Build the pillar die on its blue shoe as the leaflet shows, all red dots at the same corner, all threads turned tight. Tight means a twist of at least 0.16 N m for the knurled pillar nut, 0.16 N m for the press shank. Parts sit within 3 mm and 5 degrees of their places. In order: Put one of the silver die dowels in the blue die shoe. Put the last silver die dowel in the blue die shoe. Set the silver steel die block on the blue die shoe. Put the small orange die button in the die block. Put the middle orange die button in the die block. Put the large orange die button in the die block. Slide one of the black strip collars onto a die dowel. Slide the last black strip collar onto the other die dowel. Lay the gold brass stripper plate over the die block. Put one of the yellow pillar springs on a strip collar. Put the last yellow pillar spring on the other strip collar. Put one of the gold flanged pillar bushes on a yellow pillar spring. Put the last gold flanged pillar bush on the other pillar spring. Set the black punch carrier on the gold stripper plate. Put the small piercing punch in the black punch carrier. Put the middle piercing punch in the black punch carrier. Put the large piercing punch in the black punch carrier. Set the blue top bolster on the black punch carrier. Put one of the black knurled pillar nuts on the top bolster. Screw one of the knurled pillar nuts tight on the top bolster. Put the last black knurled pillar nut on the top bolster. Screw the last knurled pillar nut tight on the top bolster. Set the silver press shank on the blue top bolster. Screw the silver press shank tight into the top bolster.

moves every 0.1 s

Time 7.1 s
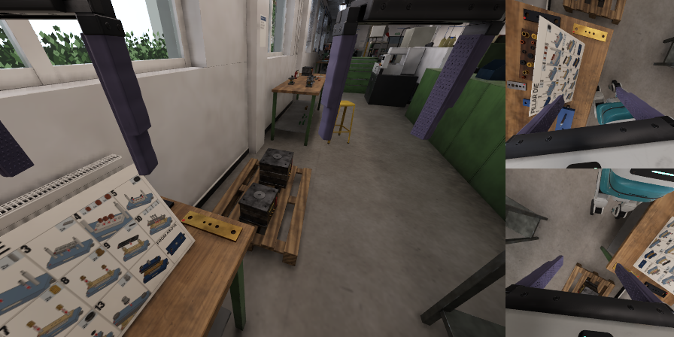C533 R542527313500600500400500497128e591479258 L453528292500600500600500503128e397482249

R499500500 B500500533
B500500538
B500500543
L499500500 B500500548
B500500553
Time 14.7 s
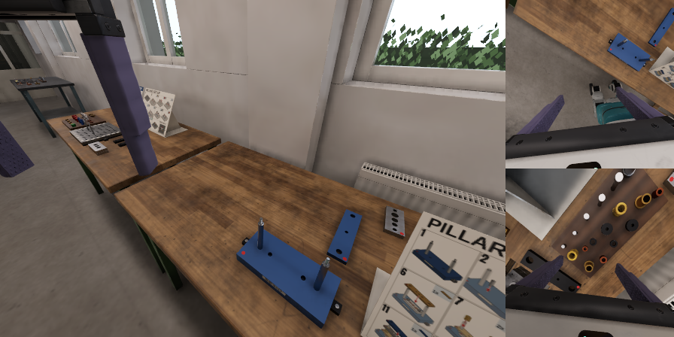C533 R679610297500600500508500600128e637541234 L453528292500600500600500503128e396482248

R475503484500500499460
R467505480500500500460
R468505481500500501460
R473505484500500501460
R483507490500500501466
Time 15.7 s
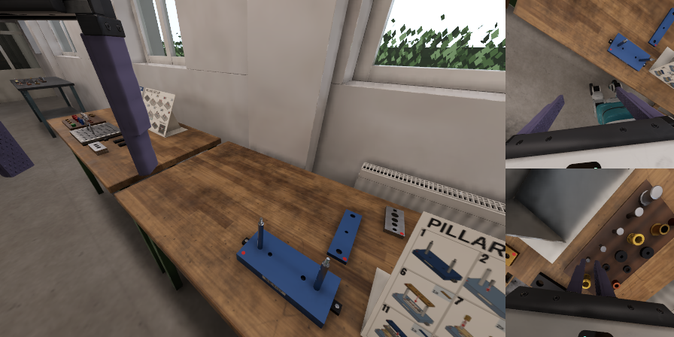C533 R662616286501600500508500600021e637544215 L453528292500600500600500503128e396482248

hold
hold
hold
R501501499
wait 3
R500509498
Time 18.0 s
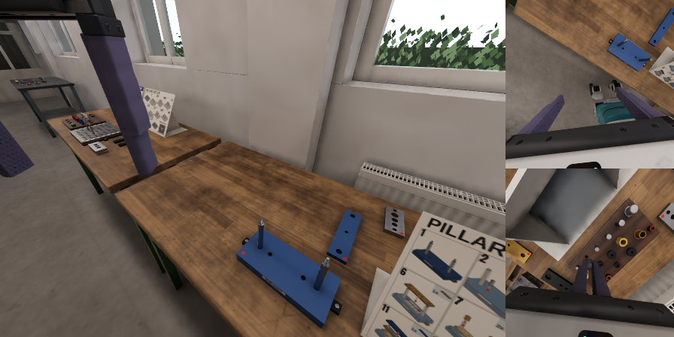C533 R658599288501600500509500600010e637542217 L453528292500600500600500503128e396482248

R462484527
R454492533
R450497537
R447498538
R446499538
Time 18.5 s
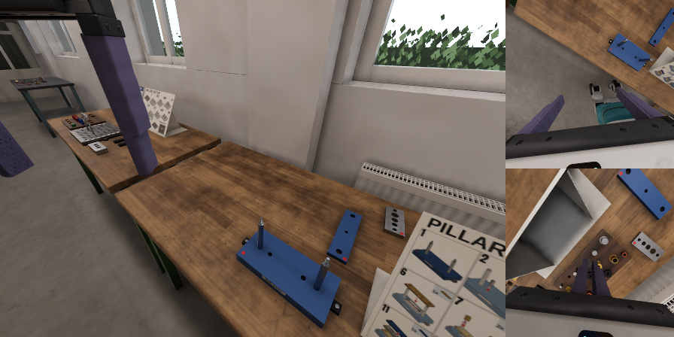C533 R633594306501600499509501600010e637540233 L453528292500600500600500503128e396482248

R445499536e494494540 Le500500500
R444499534e491492541
R443498531
R441500527
R439499524
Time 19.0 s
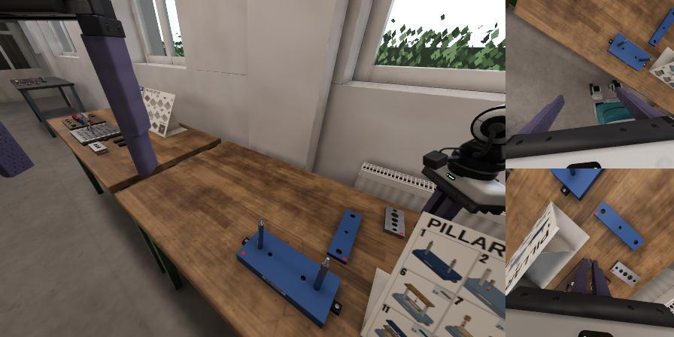C533 R602593323501600499509501600010e631537256 L453528292500600500600500503128e396482248

R438499519
R437499515e477493538
R436498511e475492536
R435498508e472494535
R434499504e470495533
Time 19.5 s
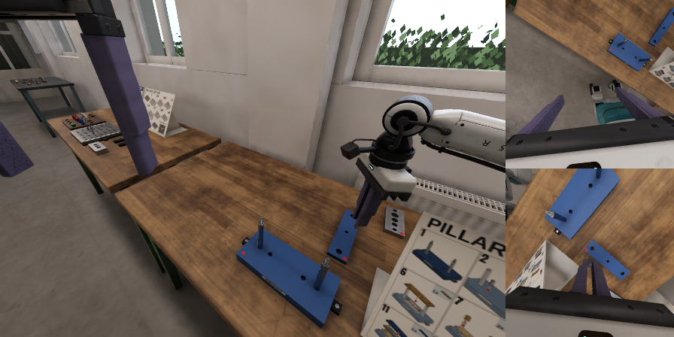C533 R567593331501600499509501600010e618534277 L453528292500600500600500503128e396482248

R435499501
R435498498
R435499497
R436500497
R439503497
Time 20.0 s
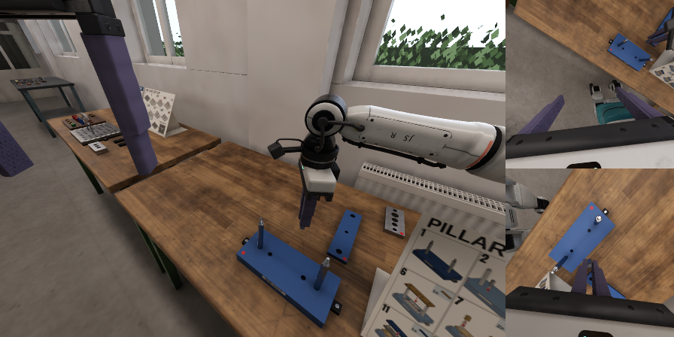C533 R528592329501600499509501600010e596532294 L453528292500600500600500503128e396482248

R449511497
R460520498
R473531499
R483538499e488516505
R492536499e496515502
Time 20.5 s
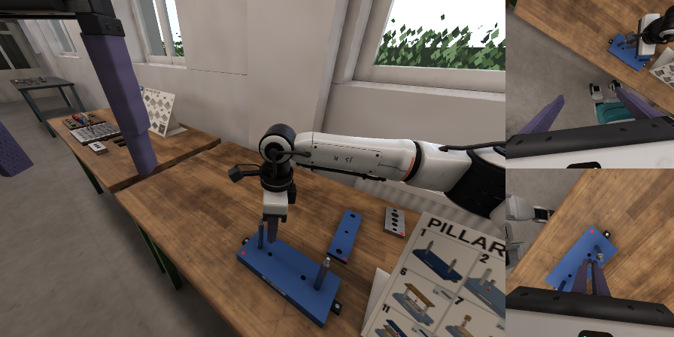C533 R511605328501600499509501600010e580537300 L453528292500600500600500503128e396482248

R498529500e499514501
R500519500e500509500
R500511500
R500506500
R501503500
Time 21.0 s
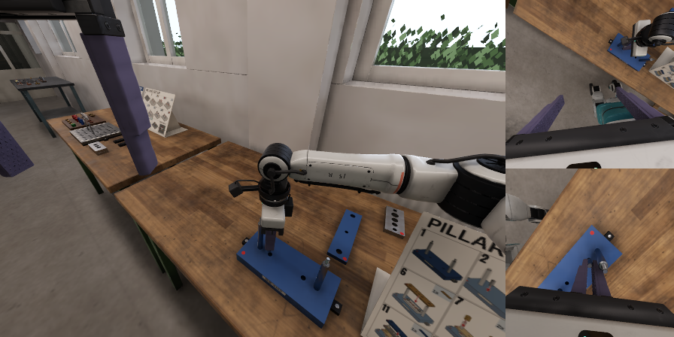C533 R511615328500600500509500600010e580542301 L453528292500600500600500503128e396482248

R501501500
hold
hold
R500501500
R501503499
R502505499
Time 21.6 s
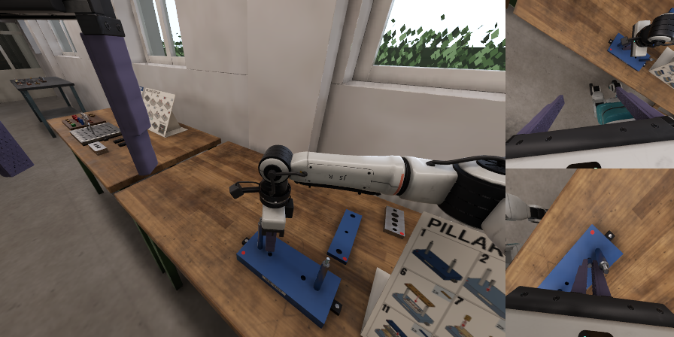C533 R511616328500600500509500600010e580542301 L453528292500600500600500503128e396482248

R502505499
R502505500
R501505500
R501506500
R500506500
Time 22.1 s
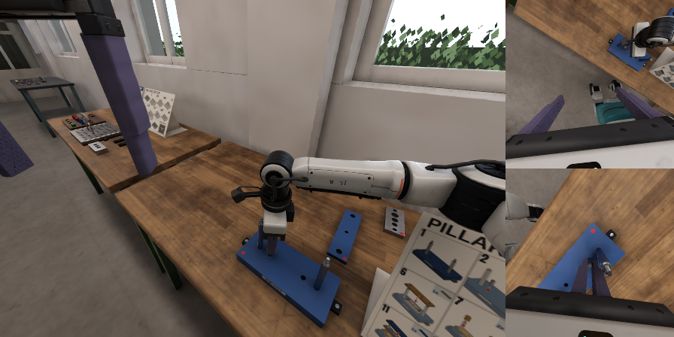C533 R512619328500600500509500600010e581544300 L453528292500600500600500503128e396482248

R500506500
R500506500
R501505500
R500505500
R500505500
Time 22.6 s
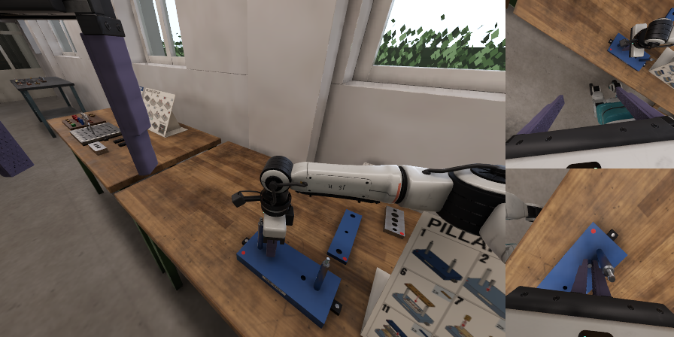C533 R512622328500600500509500600010e581545300 L453528292500600500600500503128e396482248

hold
hold
R501501500500500500510
R501501500500500500508
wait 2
R499497500
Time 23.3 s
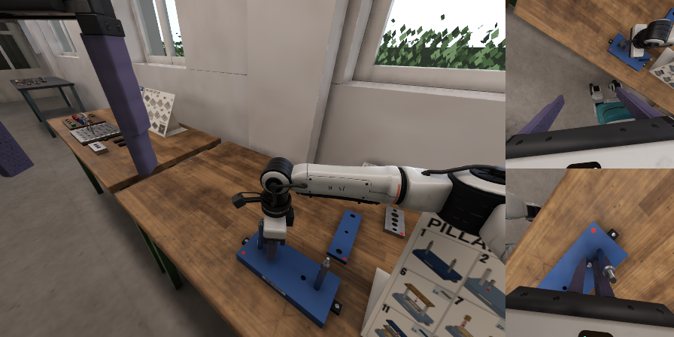C533 R512623328500600500509500600018e581546300 L453528292500600500600500503128e396482248

R499488500
R500476500
R501463500
R502455501500501500500
R508455502500502500500
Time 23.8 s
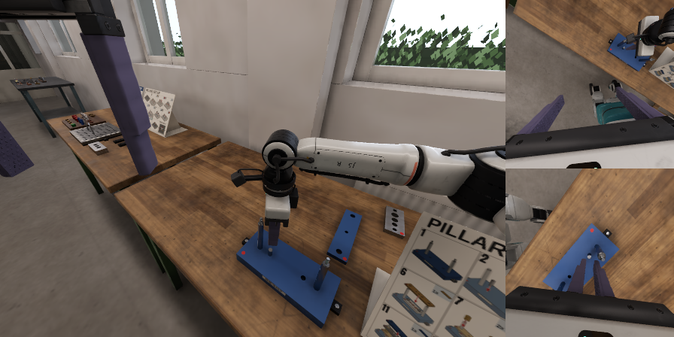C533 R513605328500600500510500600018e582538300 L453528292500600500600500503128e396482248

R516462503499504500500
R527472505499507500500
R537482508500509500500
R548493510500512500500
R556500512500515499500
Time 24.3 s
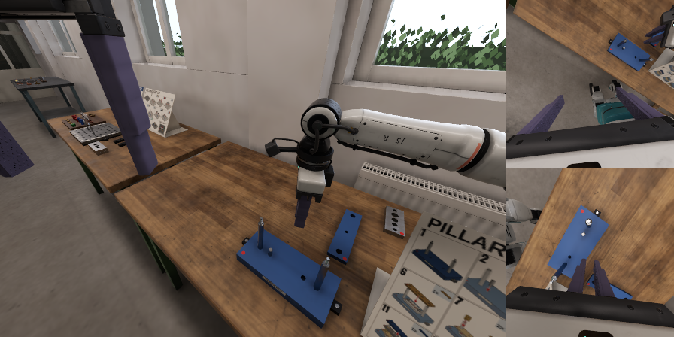C533 R532594332500600500527500596018e595533295 L453528292500600500600500503128e396482248

R560504513500516499500e534501480
R562505513500516500500e533501478
R562505513500516500500
R562506511500516500500
R562506509500516499500
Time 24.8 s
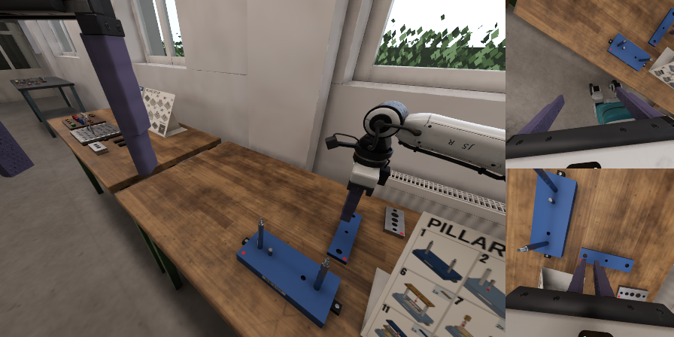C533 R563597339499600500552501585018e612535282 L453528292500600500600500503128e396482248

R563505506500517499500
R563505501500517499500
R562505496500518500500
R562505490500518500500
R561505485500518499500
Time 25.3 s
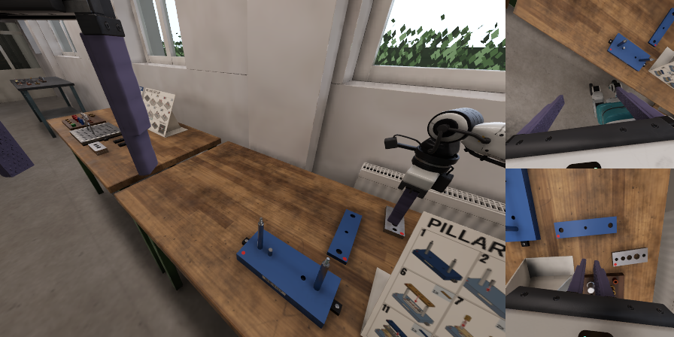C533 R600600337499600500579501561018e625538268 L453528292500600500600500503128e396482248

R559505479500518499500
R557505474500518499500
R554506469500518499500
R551506465500517500500
R549505461500517500500
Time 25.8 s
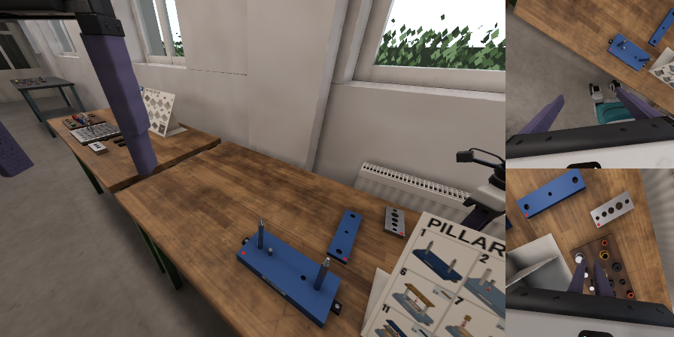C533 R630603321499600500595501531018e634540248 L453528292500600500600500503128e396482248

R546504458500517500500
R544505455499516499500
R543505454499516499500
R543505454500516500500
R543505454500516500503e500505464 Le500500500
